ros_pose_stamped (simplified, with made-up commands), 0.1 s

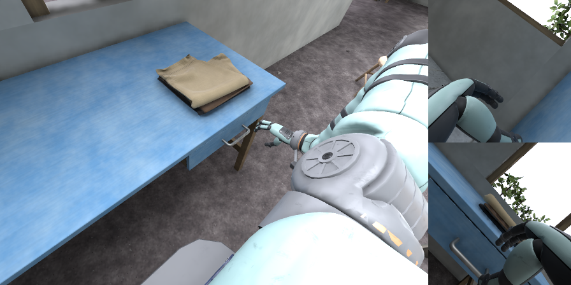R 287 -512 802, 51 2 -86, 86 5 51, 50, tips 12 8 104, 18 71 105, 3 71 105. L 515 284 988, 71 0 -71, -71 0 -71, 54, tips 13 -6 105, 18 -73 105, 3 -73 105. Base. Head -43 49. Camera 114 -55 1356, 38 -45 -81, -68 -73 9
right_pose: {position: {x: 0.2866, y: -0.5120, z: 0.8020}, orientation: {x: 0.663, y: 0.699, z: 0.190, w: 0.186}}
right_gripper: {position: 0.0500}
right_thumb: {thumb_x: 0.0124, thumb_y: 0.0082, thumb_z: 0.1041}
right_index: {index_x: 0.0180, index_y: 0.0707, index_z: 0.1051}
right_middle: {middle_x: 0.0030, middle_y: 0.0709, middle_z: 0.1051}
left_pose: {position: {x: 0.5154, y: 0.2839, z: 0.9876}, orientation: {x: -0.654, y: 0.652, z: -0.271, w: 0.270}}
left_gripper: {position: 0.0542}
left_thumb: {thumb_x: 0.0125, thumb_y: -0.0059, thumb_z: 0.1047}
left_index: {index_x: 0.0178, index_y: -0.0729, index_z: 0.1054}
left_middle: {middle_x: 0.0031, middle_y: -0.0725, middle_z: 0.1052}
base: {forward: 0.0000, left: 0.0000, turn_left: 0.000}
head: {pan: -0.751, tilt: 0.848}

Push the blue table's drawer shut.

right_pose: {position: {x: 0.2558, y: -0.5112, z: 0.8201}, orientation: {x: 0.642, y: 0.724, z: 0.188, w: 0.166}}
right_gripper: {position: 0.0590}
right_thumb: {thumb_x: 0.0124, thumb_y: 0.0038, thumb_z: 0.1041}
right_index: {index_x: 0.0180, index_y: 0.0745, index_z: 0.1051}
right_middle: {middle_x: 0.0030, middle_y: 0.0741, middle_z: 0.1051}
left_pose: {position: {x: 0.5156, y: 0.2839, z: 0.9876}, orientation: {x: -0.654, y: 0.652, z: -0.271, w: 0.270}}
left_gripper: {position: 0.0539}
left_thumb: {thumb_x: 0.0126, thumb_y: -0.0060, thumb_z: 0.1047}
left_index: {index_x: 0.0177, index_y: -0.0725, index_z: 0.1053}
left_middle: {middle_x: 0.0031, middle_y: -0.0727, middle_z: 0.1053}
